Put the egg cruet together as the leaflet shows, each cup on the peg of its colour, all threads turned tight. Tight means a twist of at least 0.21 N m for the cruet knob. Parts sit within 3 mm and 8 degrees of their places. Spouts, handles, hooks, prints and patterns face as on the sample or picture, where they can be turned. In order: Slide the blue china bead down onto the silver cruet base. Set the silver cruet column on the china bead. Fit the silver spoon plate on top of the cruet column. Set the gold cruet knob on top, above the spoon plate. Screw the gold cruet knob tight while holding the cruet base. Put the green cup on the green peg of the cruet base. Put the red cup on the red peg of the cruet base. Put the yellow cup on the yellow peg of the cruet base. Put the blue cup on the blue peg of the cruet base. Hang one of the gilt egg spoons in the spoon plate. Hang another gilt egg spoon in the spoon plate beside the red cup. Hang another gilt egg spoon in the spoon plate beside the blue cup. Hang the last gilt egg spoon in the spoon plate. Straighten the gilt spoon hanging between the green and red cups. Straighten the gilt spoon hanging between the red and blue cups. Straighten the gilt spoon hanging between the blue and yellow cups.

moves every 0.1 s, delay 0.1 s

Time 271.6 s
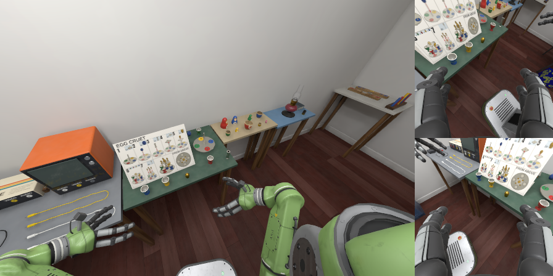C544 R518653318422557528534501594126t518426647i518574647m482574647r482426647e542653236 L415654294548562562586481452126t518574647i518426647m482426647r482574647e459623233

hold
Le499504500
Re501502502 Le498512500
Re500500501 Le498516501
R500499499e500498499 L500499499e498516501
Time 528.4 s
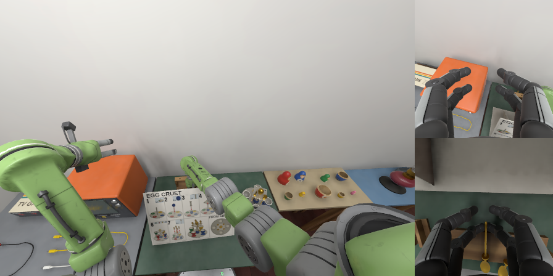C544 R483718351510598481401507484018t518483647i518517646m482509646r482496644e514622304 L404597336477564573595500530046t518531646i518468646m482469647r482531646e440622254

hold
hold
Rt500501500i500499500m500507501r500488502
hold
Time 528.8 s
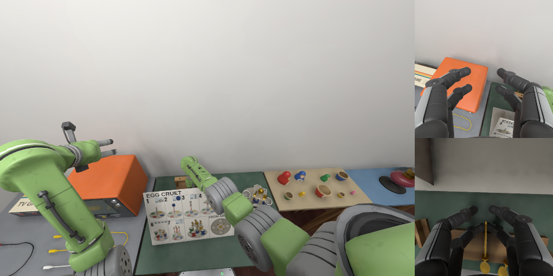C544 R483718351510598481401507484018t518483647i518517646m482509646r482495644e514622304 L404597336477564573595500530046t518531646i518468646m482469647r482531646e440622254

Rr500490502
hold
Rm500502500
Rm500502500
hold
Rm500501500
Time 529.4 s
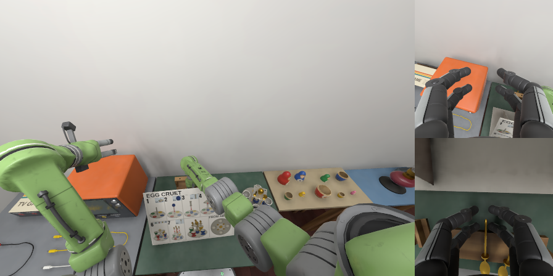C544 R483718351510598481401507484016t518484647i518516646m482516646r482484647e514622304 L404597336477564573595500530046t518531646i518468646m482469647r482531646e440622254

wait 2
R500499499501501500500
R499498498501502501500
R498498498500502501500
R499499498500502501500
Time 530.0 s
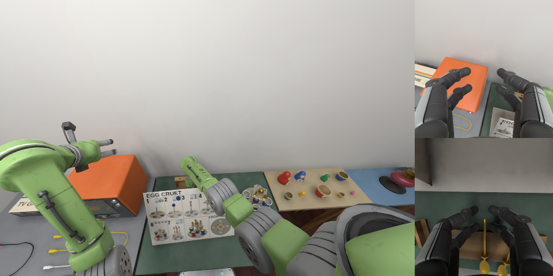C544 R483718350509598481401506486016t518484647i518516646m482516646r482484647e515623303 L404597336477564573595500530046t518531646i518468646m482469647r482531646e440622254

hold
hold
hold
Rm500493500r500508500
hold
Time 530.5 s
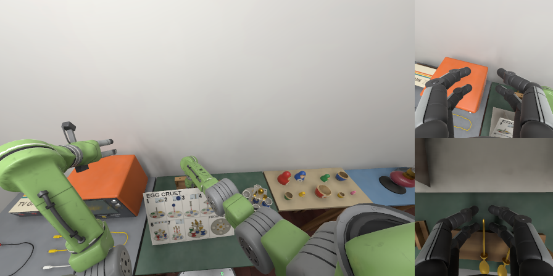C544 R482718350508598481401506487016t518484647i518516646m482516646r482484647e515623303 L404597336477564573595500530046t518531646i518468646m482469647r482531646e440622254

Rm500493500
Rm500496500
hold
Rm500497500
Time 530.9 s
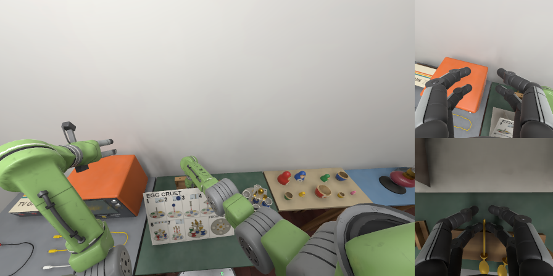C544 R482718350508598481401506487016t518484647i518516646m482510647r482491647e515623303 L404597336477564573595500530046t518531646i518468646m482469647r482531646e440622254

Rm500496499r500502499
Rm500495499r500503499
Rm500494498r500504499
Rr500505499
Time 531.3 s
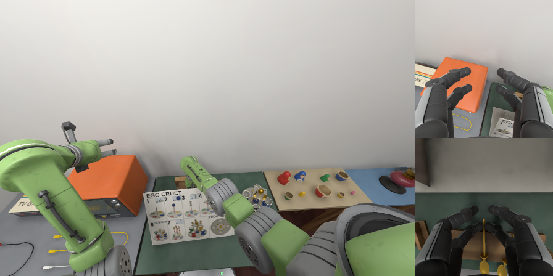C544 R482718350508598481401506487016t518484647i518516646m482508647r482491647e515623303 L404597336477564573595500530046t518531646i518468646m482469647r482531646e440622254

Rm500494497r500506498
hold
R501498498499500500500
R502495492497500500500
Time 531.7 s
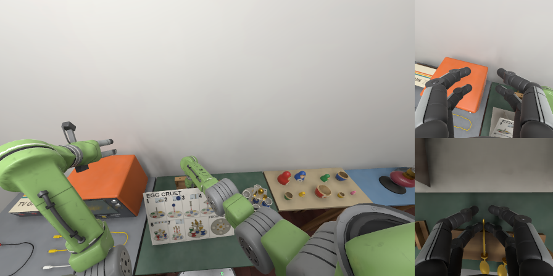C544 R482718350508598481401506487016t518484647i518516646m482507647r482491647e515623303 L404597336477564573595500530046t518531646i518468646m482469647r482531646e440622254

R503491485494501499500
R504489480490502499500
R503488478487502499500
R503490475486502499500e497492508 Le500499501
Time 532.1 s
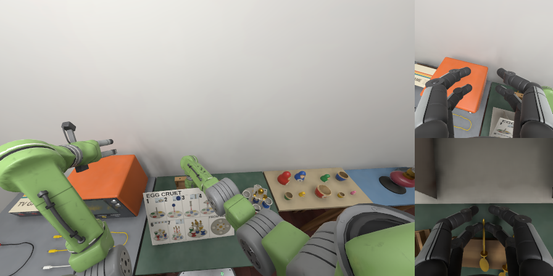C544 R483714344509595470401505489016t518484647i518516646m482507647r482491647e515622303 L404597336477564573595500530046t518531646i518468646m482469647r482531646e440622254

R503492474487501499500e498498504
R504496474487501498500
R503499476487501499500
R502504483490500500500
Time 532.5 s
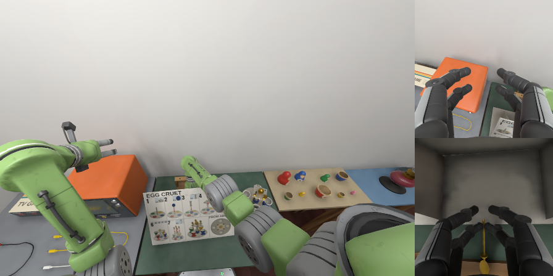C544 R484712333510588453401505489016t518484647i518516646m482507647r482491647e514620305 L404597336477564573595500530046t518531646i518468646m482469647r482531646e440622254

R502507489494500500500
R502506494
R502504496e498496504
Re498494503
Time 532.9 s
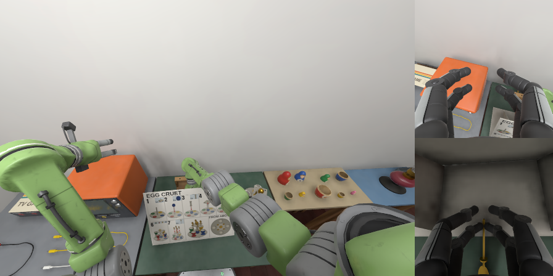C544 R484715329510584446401505489016t518484647i518516646m482507647r482491647e512618309 L404597336477564573595500530046t518531646i518468646m482469647r482531646e440622254

R502499498
hold
hold
Rm500501500r500501499
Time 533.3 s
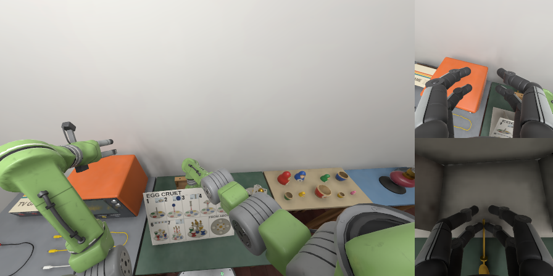C544 R484715329510584446401505489016t518484647i518516646m482507647r482491647e511616310 L404597336477564573595500530046t518531646i518468646m482469647r482531646e440622254

Rm500501500r500501500
Rt500499500i500501500r500499500
Rt500498500i500502500r500499500
Rt500497500i500503500m500501500r500498500
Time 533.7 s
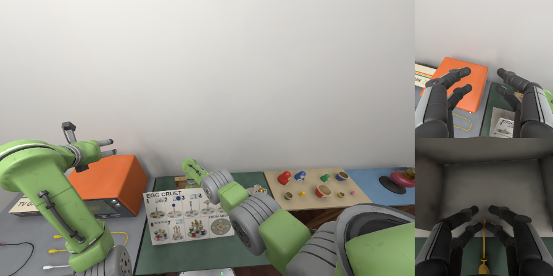C544 R484715329510584446401505489017t518483647i518516646m482509647r482490647e511616310 L404597336477564573595500530046t518531646i518468646m482469647r482531646e440622254

Rt500497500i500503500m500502500r500497500
Rt500495500i500506500m500507500r500493500
Rt500493500i500508500m500514500r500486499
Rt500496500i500506500r500488499
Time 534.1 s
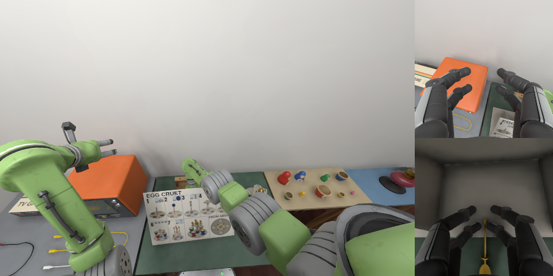C544 R484715329510584446401505489027t518478647i518521646m482513647r482486647e511616310 L404597336477564573595500530046t518531646i518468646m482469647r482531646e440622254

Rt500499500i500502500
Ri500499500r500497500
hold
hold
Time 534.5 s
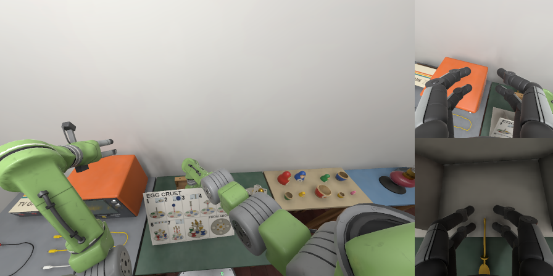C544 R484715329510584446401505489033t518476647i518525646m482523647r482476646e511616310 L404597336477564573595500530046t518531646i518468646m482469647r482531646e440622254

hold
R501498500
R500494507503500501500
R500491515508500501500
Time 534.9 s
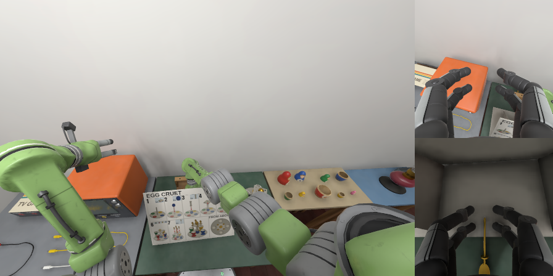C544 R484715330510584447401505489032t518476647i518524646m482524647r482476647e511617310 L404597336477564573595500530046t518531646i518468646m482469647r482531646e440622254

R500491523514499501500e513518479
R499494529518499501500e515528475
R500497529518499501500
R499499527515499502500
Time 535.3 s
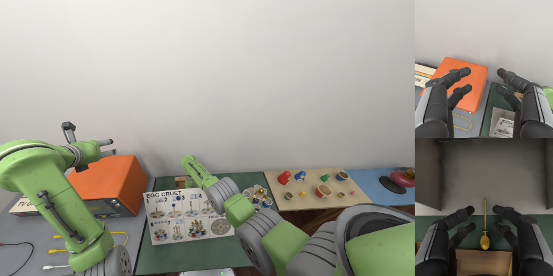C544 R483712341509593465401505489032t518476647i518524646m482524647r482476647e515621304 L404597336477564573595500530046t518531646i518468646m482469647r482531646e440622254

R500501520510499501500
R500501514507500501500
R500500508505500501500
R500500504
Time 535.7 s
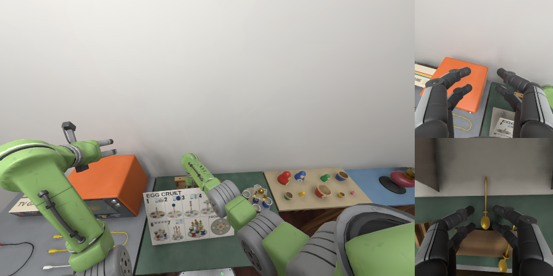C544 R483713350507597478401505489032t518476647i518524646m482524647r482476647e516624302 L404597336477564573595500530046t518531646i518468646m482469647r482531646e440622254

hold
hold
hold
hold
R501504498499501500500
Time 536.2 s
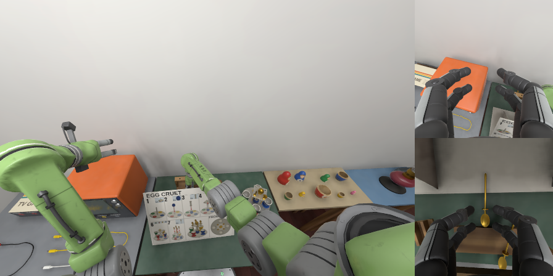C544 R483713351507598480401505489032t518476647i518524646m482524647r482476647e516624302 L404597336477564573595500530046t518531646i518468646m482469647r482531646e440622254

R501509497498501500500
R501509497497501500500
R500506497
R501504498499501501500
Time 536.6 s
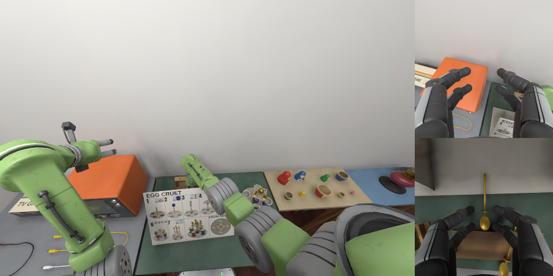C544 R483716350507597477401505490032t518476647i518524646m482524647r482476647e515622305 L404597336477564573595500530046t518531646i518468646m482469647r482531646e440622254

R501503497
hold
hold
hold
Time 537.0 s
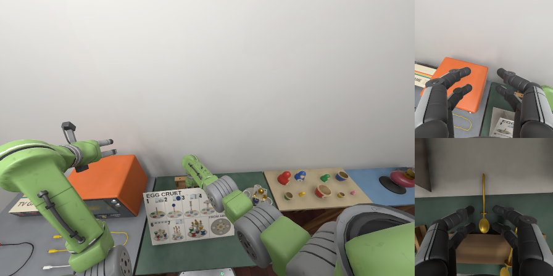C544 R482717349506597476400504491032t518476647i518524646m482524647r482476647e515622305 L404597336477564573595500530046t518531646i518468646m482469647r482531646e440622254

hold
Rm500491499r500509500
hold
Rm500491500r500509500
Rm500491499r500510499
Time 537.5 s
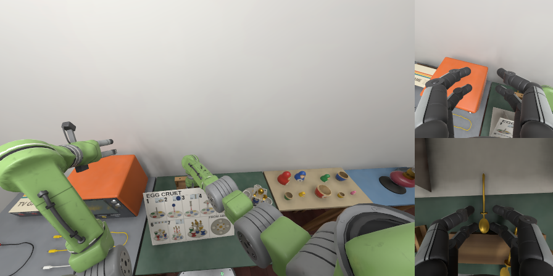C544 R482717349506597476400504491032t518476647i518524646m482517646r482483647e515622305 L404597336477564573595500530046t518531646i518468646m482469647r482531646e440622254

Rm500490498r500510498
Rm500491498r500510498
hold
Rm500493498r500508497
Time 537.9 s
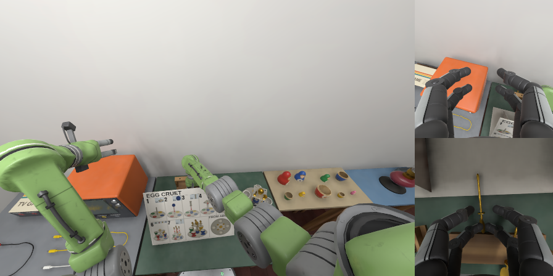C544 R482717349506597476400504491032t518476647i518524646m482509645r482491646e515622305 L404597336477564573595500530046t518531646i518468646m482469647r482531646e440622254

Rm500489496r500512495
Rm500489496r500513494
R501500499m500488495r500514493
Rm500487494
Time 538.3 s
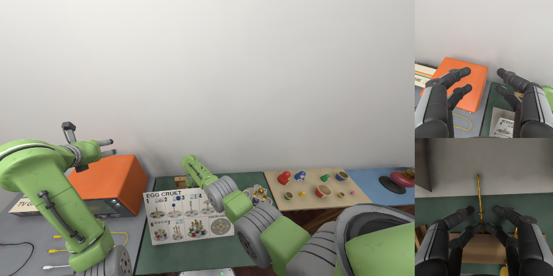C544 R482717350506597476400504491032t518476647i518524646m482507645r482491646e515622305 L404597336477564573595500530046t518531646i518468646m482469647r482531646e440622254

Rm500486493
R501499499
R502491498501499500500
R503482498502497501500
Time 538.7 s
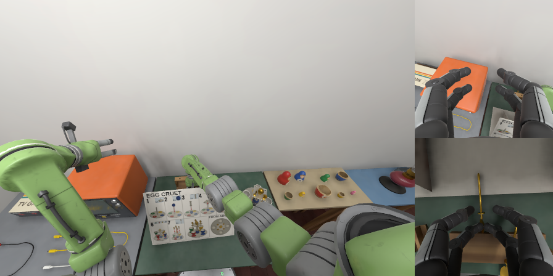C544 R482717350506597476400504491032t518476647i518524646m482506645r482492646e515622306 L404597336477564573595500530046t518531646i518468646m482469647r482531646e440622254

R503478498502496501500
R503480498502497501500
R502486498
R502492498501499500500
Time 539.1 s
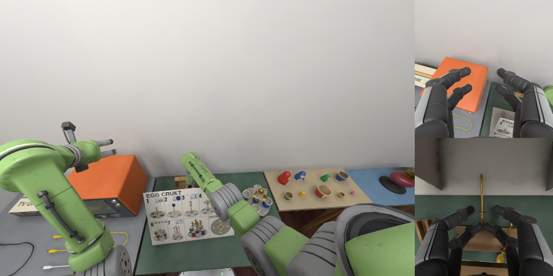C544 R483709349506598480401503487032t518476647i518524646m482506645r482492646e518624300 L404597336477564573595500530046t518531646i518468646m482469647r482531646e440622254

R501496499
hold
hold
hold
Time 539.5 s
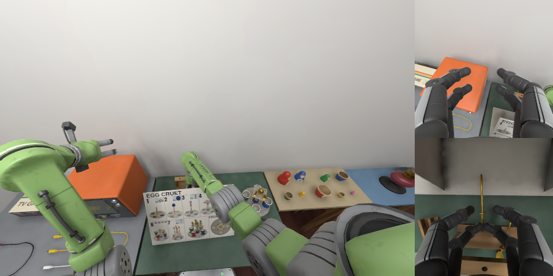C544 R483707349506598480401504486032t518476647i518524646m482506645r482492646e519625298 L404597336477564573595500530046t518531646i518468646m482469647r482531646e440622254

R508490501500494501500
R517479503501487502500
R525468506502477503500
R531461507502470503500
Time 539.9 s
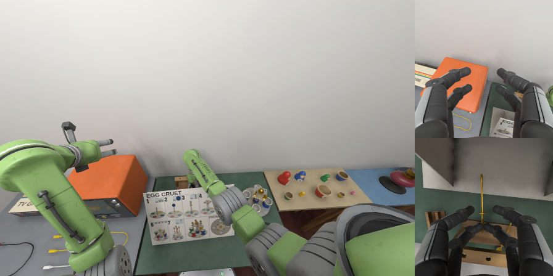C544 R488702350507598482404502473032t518476647i518524646m482506645r482492646e521625297 L404597336477564573595500530046t518531646i518468646m482469647r482531646e440622254

R535457508503474503500
R537457508504483504500
R538458508506489505500
R540459507508491506500
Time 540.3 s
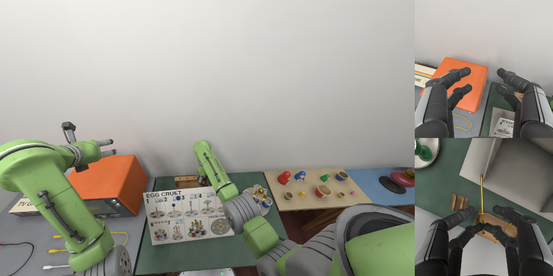C544 R502684354505599490417499444032t518476647i518524646m482506645r482492646e529625291 L404597336477564573595500530046t518531646i518468646m482469647r482531646e440622254

R543461505509492506500
R545464503508493506500e522502484
R548468500508494507500e522504484
R550472498509494510500e524505481
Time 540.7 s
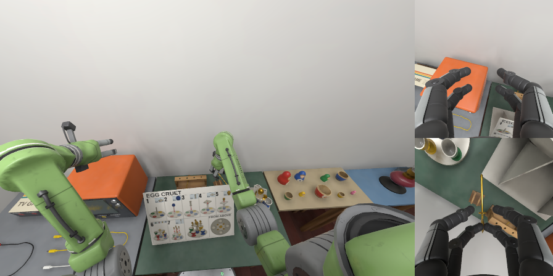C544 R519668357496600503424499435032t518476647i518524646m482506645r482492646e539625283 L404597336477564573595500530046t518531646i518468646m482469647r482531646e439622254

R553476495511494513500e524508478 Le500499501
R554480493513493515500
R555482492514493515500
R555482492515493515500
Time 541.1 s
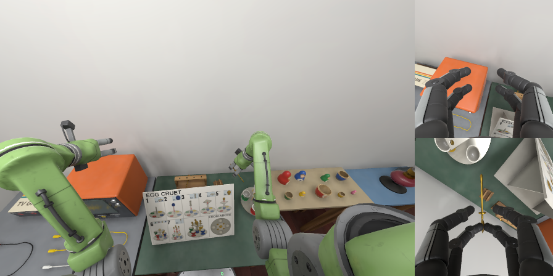C544 R541657355475595519431497427032t518476647i518524646m482506645r482492646e549628274 L404596336477564573595500530046t518531646i518468646m482469647r482531646e439621254

R554485490515494514500
R554490487514495514500
R552498483515497516500
R547505480516498519500
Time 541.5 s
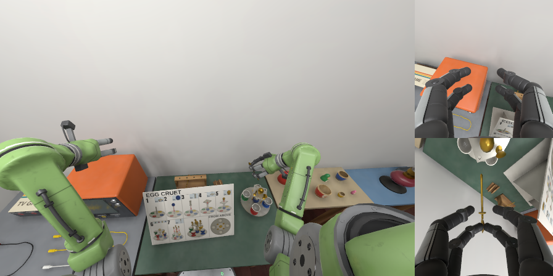C544 R563652352453581536438499421032t518476647i518524646m482506645r482492646e557630268 L404596336477564573595500530046t518531646i518468646m482469647r482531646e439621254

R540511478517498522500
R534513479518499524500
R528517480517500523500
R523519482514500519500
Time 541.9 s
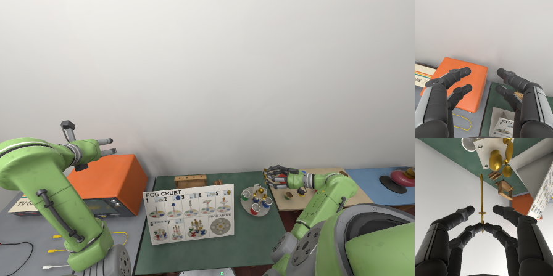C544 R579656344430550552440499420032t518476647i518524646m482506645r482492646e562633263 L404596336477564573595500530046t518531646i518468646m482469647r482531646e439621255

R515519487508500510500
R507516493503500503500
R501511497
R499506498
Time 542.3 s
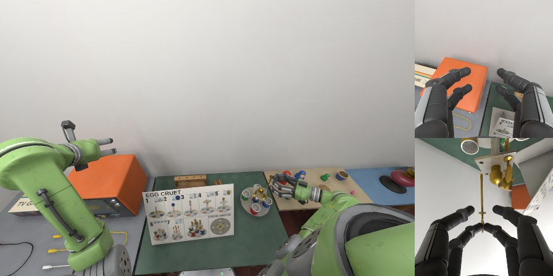C544 R584663339424534556440500420032t518476647i518524646m482506645r482492646e567636263 L404596336477564573595500530046t518531646i518468646m482469647r482531646e439621255

R499502499
R500500499
hold
hold
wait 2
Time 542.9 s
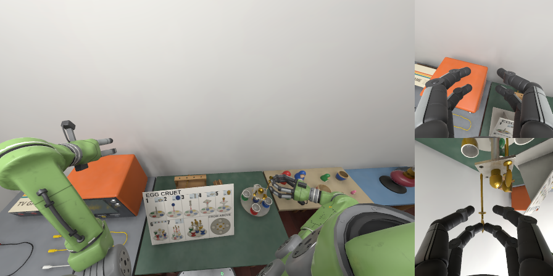C544 R584664339425535556440500420032t518476647i518524646m482506645r482492646e567636263 L404596336477564573595500530046t518531646i518468646m482469647r482531646e439621255

R498499498
hold
hold
hold
R500503499501500502500
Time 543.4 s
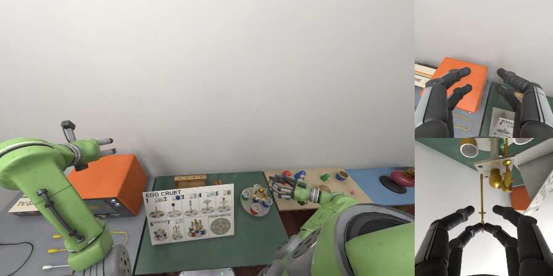C544 R584664339425535556440500420032t518476647i518524646m482506645r482492646e567636263 L404596336477564573595500530046t518531646i518468646m482469647r482531646e439621255

R501507498502500503500
R501508497503500503500
R501507498
R500507498
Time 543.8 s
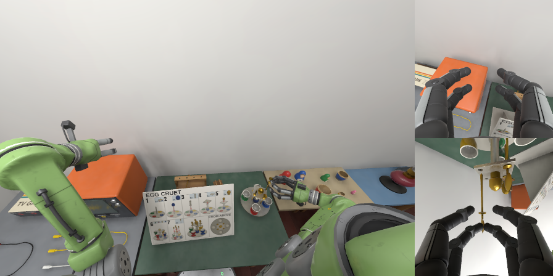C544 R584666339424531557440500420032t518476647i518524646m482506645r482492646e568637263 L404596336477564573595500530046t518531646i518468646m482469647r482531646e439621255

R500506499
R499503499
hold
hold
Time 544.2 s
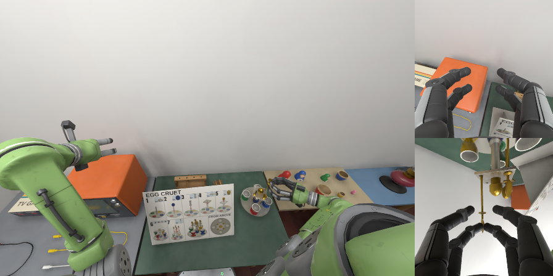C544 R585669339423530557440500420032t518476647i518524646m482506645r482492646e568638263 L404596336477564573595500530046t518531646i518468646m482469647r482531646e439621255

hold
R501503498499500499500
R501506498498499497500
R501505498496498495500
R501503499495497492500
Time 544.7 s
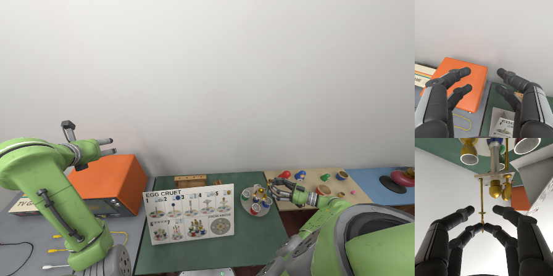C544 R585671339424532556441500419032t518476647i518524646m482506645r482492646e568638263 L404596336477564573595500530046t518531646i518468646m482469647r482531646e439621255

R501501499494497491500
R500500499494497491500
R500500498494497492500
R501500499496498493500
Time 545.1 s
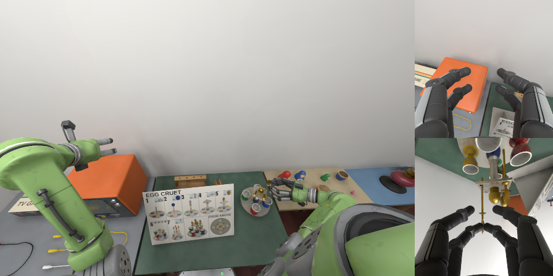C544 R585672338426546550444500417032t518476647i518524646m482506645r482492646e568637264 L404596336477564573595500530046t518531646i518468646m482469647r482531646e439621255

R501499499498499496500
R500499499
hold
hold
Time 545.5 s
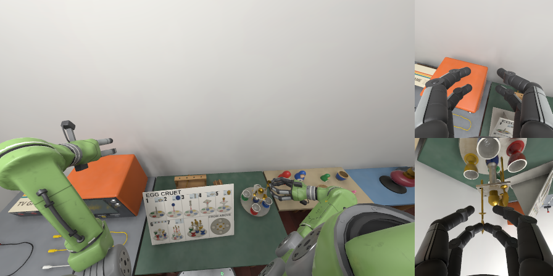C544 R586673338428552546446500416032t518476647i518524646m482506645r482492646e568636265 L404596336477564573595500530046t518531646i518468646m482469647r482531646e439621254

R500500500499498497500
R500501500497496495500
R500501500496495493500
R501502500495494492500
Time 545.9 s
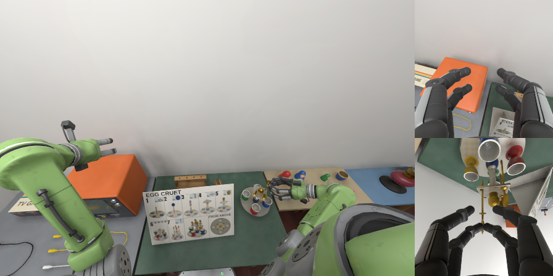C544 R586673339429557542449500414032t518476647i518524646m482506645r482492646e568636266 L404596336477564573595500530046t518531646i518468646m482469647r482531646e439621255

R501502500495493490500
R501502500495492489500
R501502500495492489500
R501502501495492489500
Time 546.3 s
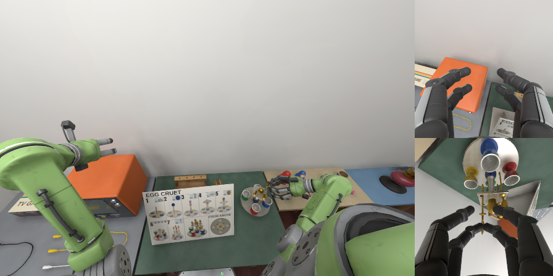C544 R586675339434569530458500409032t518476647i518524646m482505645r482492645e569634269 L404596336477564573595500530046t518531646i518468646m482469647r482531646e439621254

R500505501496491490500
R500507501498490493500
R500510502499489496500e506494512
R501511502500488498500
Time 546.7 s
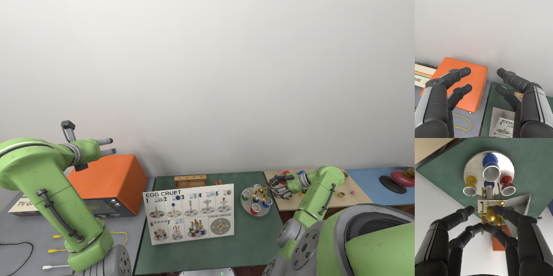C544 R587678339440578518471500404032t518476647i518524646m482505645r482492645e570633273 L404596336477564573595500530046t518531646i518468646m482469647r482531646e439621254

R501511501500489500500
R501511501500491500500
R500509500500495500500
R499508499
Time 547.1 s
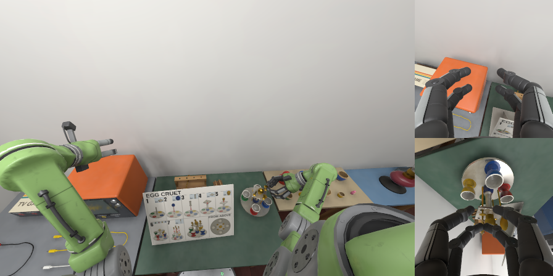C544 R587684340438578508486500401032t518476647i518524646m482505645r482492645e573632278 L404597336477564573595500530046t518531646i518468646m482469647r482531646e439622254

hold
R500501499501500499500
hold
hold
